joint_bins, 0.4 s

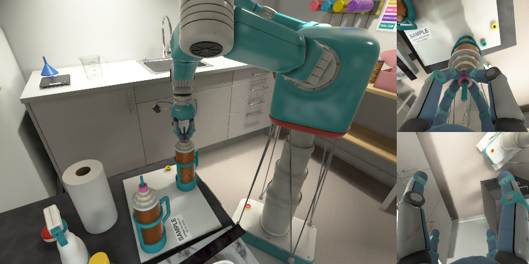R joints 93 45 -52 75 95 -115 -37, 510 -199 502, 0 0 -100, 0 100 0, 126, tips 0 -73 123, 72 0 123, 0 72 123, -72 0 123. L joints 105 82 -123 122 -86 59 45, 364 369 258, -2 5 -100, 99 -13 -2, 16, tips 0 15 122, 11 0 123, 0 -14 123, -19 0 123. Torso joints 488. Base. Camera 3 889 662, 43 -74 -53, -87 -50 0

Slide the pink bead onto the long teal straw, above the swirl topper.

128 129 128 129 128 128 129 255 128 128 128 128 128 128 128 128 128 128 128 128 136 135 132 131 136 139 124 60 128 139 129 141 128 130 128 116 130 117 128 130 128 128 128 128
